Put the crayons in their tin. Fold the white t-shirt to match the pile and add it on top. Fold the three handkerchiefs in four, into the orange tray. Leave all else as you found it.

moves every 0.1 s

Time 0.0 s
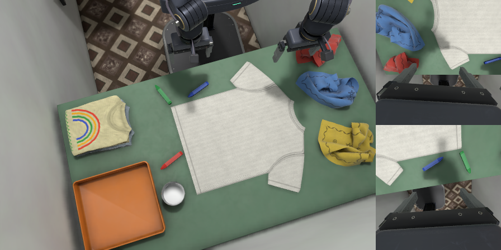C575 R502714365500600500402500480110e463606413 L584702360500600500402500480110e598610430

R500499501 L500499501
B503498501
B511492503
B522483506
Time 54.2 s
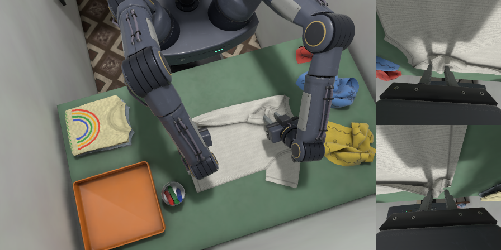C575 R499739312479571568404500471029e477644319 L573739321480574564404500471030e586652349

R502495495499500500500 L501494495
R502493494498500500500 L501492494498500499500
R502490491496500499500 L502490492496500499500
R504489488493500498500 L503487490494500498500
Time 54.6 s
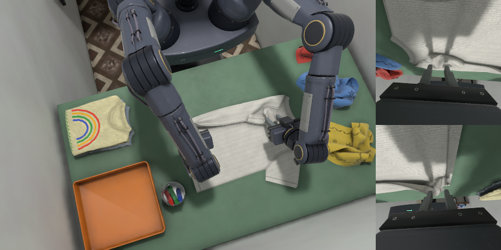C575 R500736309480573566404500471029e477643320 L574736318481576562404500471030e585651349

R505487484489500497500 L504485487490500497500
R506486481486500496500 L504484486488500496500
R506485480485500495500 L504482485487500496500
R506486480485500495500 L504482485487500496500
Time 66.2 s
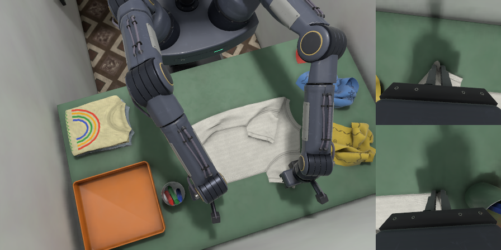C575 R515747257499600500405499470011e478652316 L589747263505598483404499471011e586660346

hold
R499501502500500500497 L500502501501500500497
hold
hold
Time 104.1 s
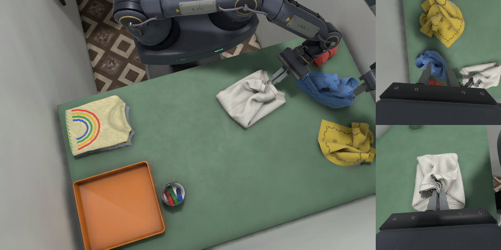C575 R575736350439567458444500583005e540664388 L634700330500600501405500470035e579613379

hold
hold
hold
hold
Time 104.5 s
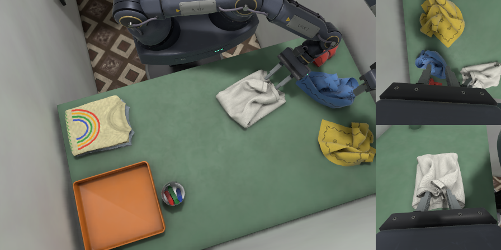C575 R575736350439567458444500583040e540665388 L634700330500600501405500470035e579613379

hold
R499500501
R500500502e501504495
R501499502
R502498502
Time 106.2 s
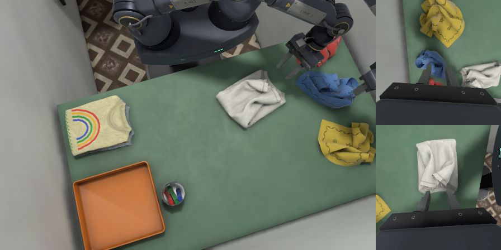C575 R583722356463590475444500583040e531642382 L634700330500600501405500470035e579613379

R500496502501500498500
R499498501
hold
hold
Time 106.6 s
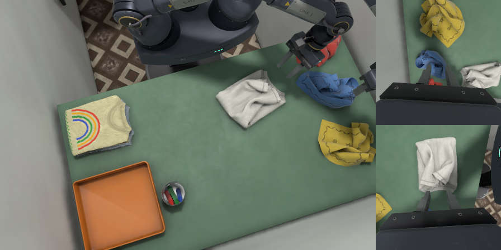C575 R583721356465590476444500583040e531641382 L634700330500600501405500470035e579613379

R497499500501498499510 L499499501500500500477
R496498499502495499500
R493496498502491499500
R490496497503487498500 L498499500
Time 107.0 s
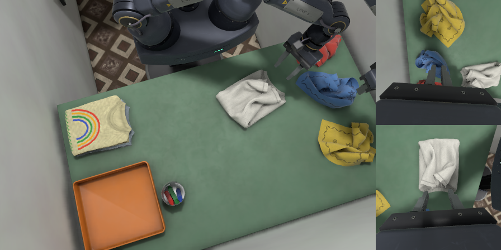C575 R581721355469592475436499576050e529637382 L634700330500600501405500470012e579613379

R489495496504484497500
R488495495504483497500
R488495495505483497500
R487495495505483498500
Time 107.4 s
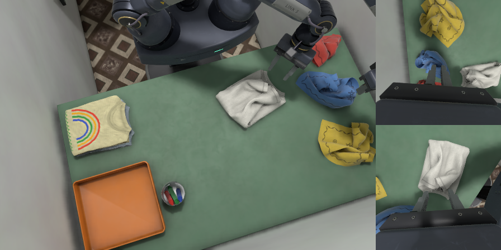C575 R576719353479595475418497557050e521627378 L634700330500600501405500470012e579613379

R488495496504483498500
R488495496504483497500
R487495495505483497500
R487495495505482497500
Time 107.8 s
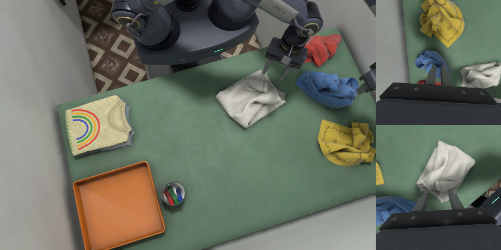C575 R571717350489597477406497533050e512620374 L634700330500600501405500470012e579613379

R487495495504483498500
R488495496504483498500
R488497496504483498500 L497499501
R487498495504482498500 L494500501500501500500
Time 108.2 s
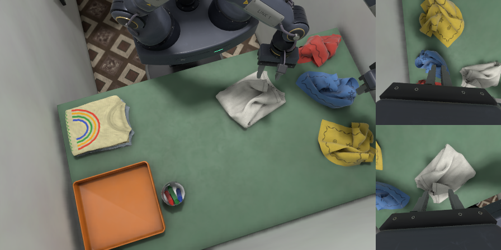C575 R566716348498598482400499506050e503615368 L633701330500600501405500470012e579613379

R488500495503482499500e484496482 L491501501501501500500
R488501495502483500500e487498484 L488502502502501501500
R488502494501482501500e488499486 L486504502502501501500
R488503495501482501500 L486504502502501500500
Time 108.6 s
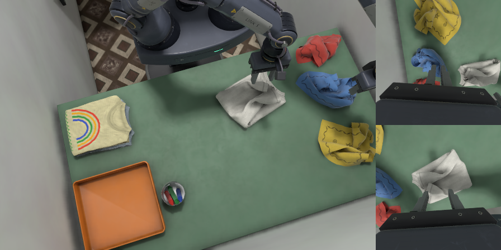C575 R561717345502599485402499479050e497613361 L628702330499600503404500472012e577612379

R488503495501482501500 L486503501502501500500
R488502494501482501500 L485503501502501501500
R488502494501482501500 L485503501502501501500
R488503495501483500500 L486503502502501501500
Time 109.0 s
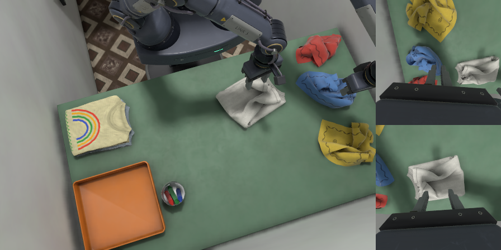C575 R557718343504599487410498456050e491613356 L623704330498600506404500473012e575612378

R488503495501482500500 L485504502502501500500e492501496
R488503495501482501500 L485504501502502500500e491501495
R488503494501482501500 L486503502502502501500
R488502494501482501500 L486503502502501501500
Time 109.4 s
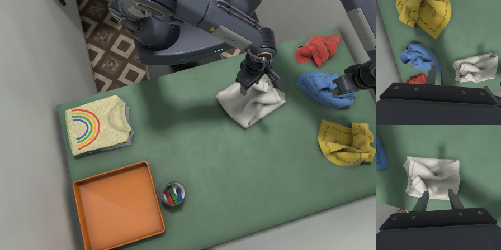C575 R552720340507599491429499430050e486614350 L616706331497600510403500476012e572611377

R488502495501483500500 L486503501502501500500
R488503495500483500500 L485504501502501500500
R488503495500482501500 L485504502502501501500
R488503495501482501500 L486503502502501501500
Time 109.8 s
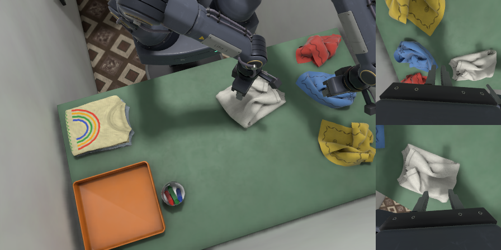C575 R547721337508599494450499413050e480615346 L610708331497599513403500477012e569611377

R489503494501482501500 L486503501503501501500
R489503494501482501500 L485504501503501501500
R490503496501483500500 L485505502502501500500
R492504497501483498500 L484506503503501500500
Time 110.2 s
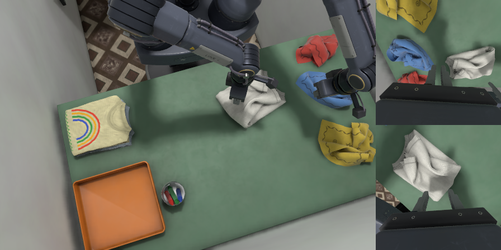C575 R543723335509600498476500403050e475617341 L604710331496598517402500479012e567611376

R494505499501482496500 L481509504504501501500
R497506499501482495500 L480511504505501501500
R499507500501483495500 L479511504505501501500
R499507501501483495500 L479512505505501501500
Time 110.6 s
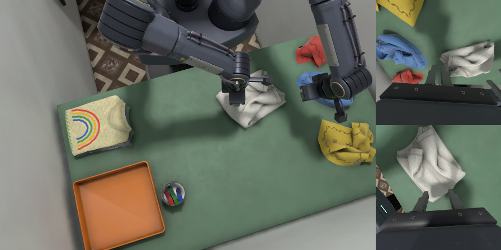C575 R541726334516599503503503400050e470620336 L595715333495597524402500480012e563613373

R499507501501483495500 L480512505505501501500
R500507501501483494500 L479512505506501501500
R500507501501483494500e487516484 L479512505506500501500e488509488
R499507501501483494500e486518483 L479512505505500502500e488509488
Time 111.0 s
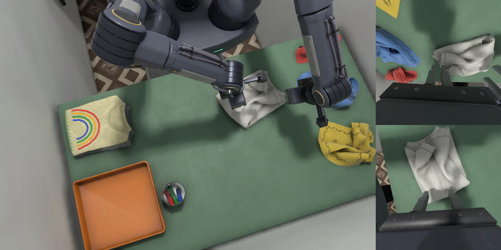C575 R542729334523597510530503405050e465626329 L586721335494594533402500481012e559616368

R499506500501483494500 L479512504505501502500e490509489
R500507501501484494500 L480512504505501501500
R499509501500486495500 L482512505505500501500
R499510501500488496500 L485511505504500501500
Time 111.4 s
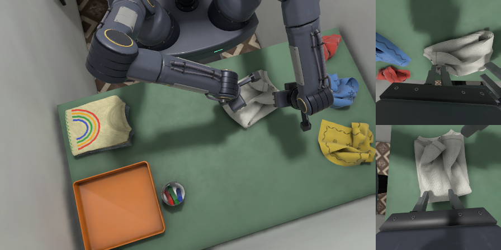C575 R541733334527595517551500414050e460633323 L578727336492591540402499482012e555620364

R500512501500492498500 L489510504
R500514500500496499500 L493510503501501500500
R500516501 L496510503
R500516500 L497510502
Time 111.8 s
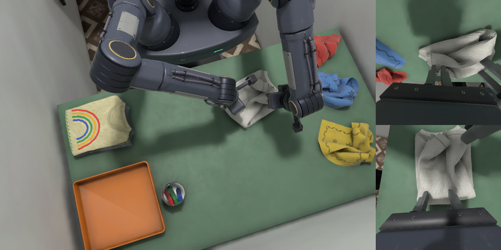C575 R541739334528594519556500417050e461638320 L575731337492591542402500483012e553622361

R500516501 L497509502
R500514501 L498507502
R499510501500500500500 L498505502
R499506501 L498503502
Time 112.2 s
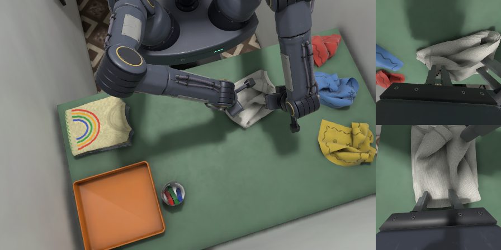C575 R542745334528594519556500417050e463641318 L574735337492591542402500483012e553624360

L499501501
hold
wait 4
L499502501
L498505502
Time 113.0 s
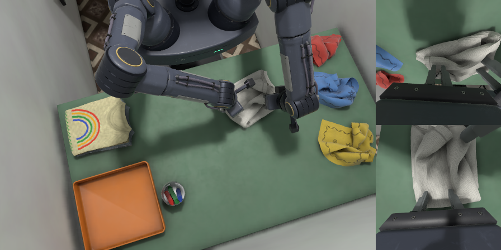C575 R541745334528594519556500417050e463642318 L574735337492591542402500483012e553624359

L498508502
L497510503
L497507506
L497504508
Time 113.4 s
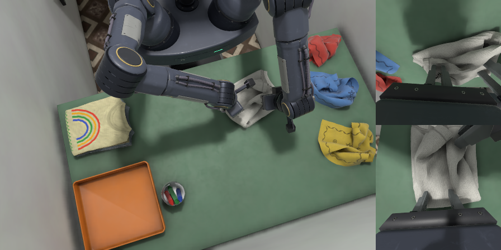C575 R541745334528594519556500417050e463642318 L573739339492591542402500483012e553626358

L497501509499500500500
L497499510
L498496510497500499500
L498494510496500499500
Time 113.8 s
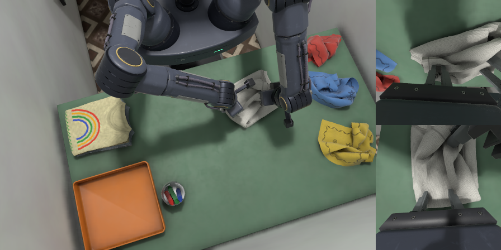C575 R542745334528594519556500417050e463642318 L572739343493592540402500483012e552623361

L499493510495500499500
L499493509494500499500
L498494510494500499500
L498495510494500499500
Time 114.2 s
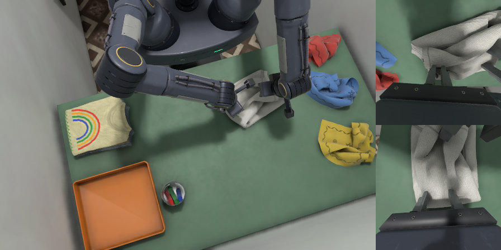C575 R541745334528594519556500417050e463642318 L571737347494595532402500483012e552617367

L498495510494500499500
L498495511494500499500
L497496511494500499500
L497497511493500499500
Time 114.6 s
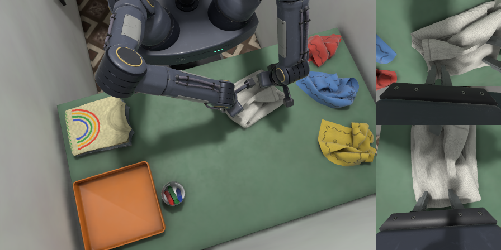C575 R541745334528594519556500417050e463642318 L570735351496597523402500483012e553611374

L498499512493500499500
L498501513493500499500
L497502513493500499500
L496503513493500498500
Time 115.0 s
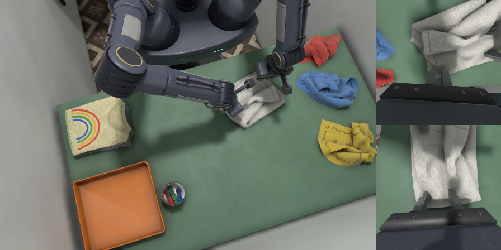C575 R541745334528594519556500417050e463642318 L569735356497599512402499483012e554607381

L497503512493500498500
L497504512494500499500
L498505512496500500500
L498506511497500500500
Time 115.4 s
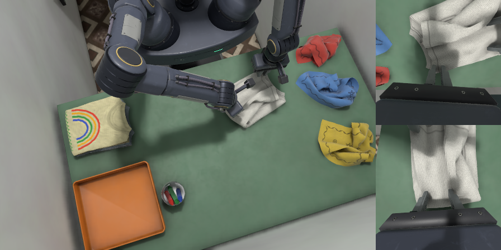C575 R541745334528594519556500417050e463642318 L568737361499600503401500483012e556605384

L498507511
L498506512498500499500
L498506512
L498505512499500500500
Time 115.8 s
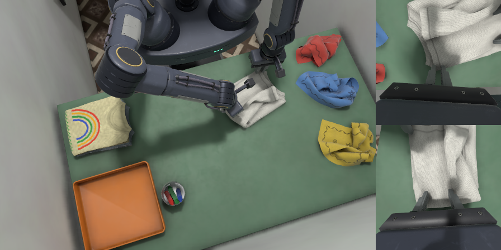C575 R541745334528594519556500417050e463642318 L567740366500600500401500483012e558606384

L499502511
L500497510
R499502501 L504487508
L509477504
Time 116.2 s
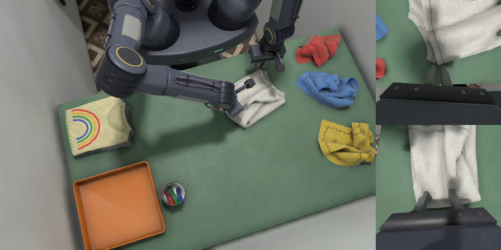C575 R542745334528594519556500417050e463642318 L568739370500600500401500483012e559604388

L511472503e492486536
L511472503
L509476502
L506484502
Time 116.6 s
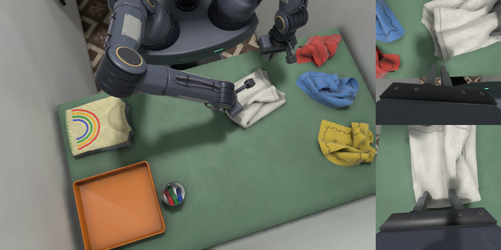C575 R542745334528594519556500417050e463642318 L572727371499600499401499483012e558599404

L503491501
L501497501
hold
hold
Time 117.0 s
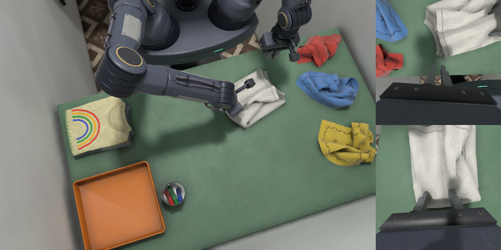C575 R542745334528594519556500417050e463642318 L573725372500600500401499483012e558598407

L500499498500502500528
L501499496500505500500
L503500492500509500500
L504500489500513500500
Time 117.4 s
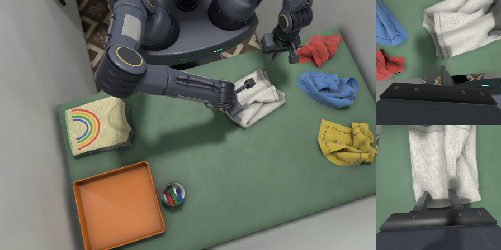C575 R542745334528594519556500417050e463642318 L573725370499600500401499488012e559598405

L505499487500516500500
L505499485500517500500
L506500485500517500500
L506500485499518500500
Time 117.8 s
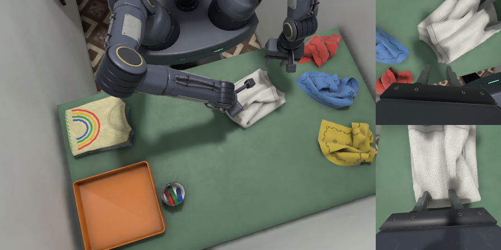C575 R542745334528594519556500417050e463642318 L576725363499600501401499516040e562600401

L505499485499518500500
L505499484500518499500
L505500485500518499500
L505500485500517500500
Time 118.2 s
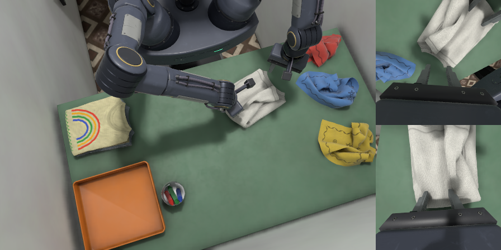C575 R541745334528594519556500417050e463642318 L579725356500600500410500543040e565601396

L506499485500517500500
L505500485499518500500
L503503485499518500500
L502505485500518500500
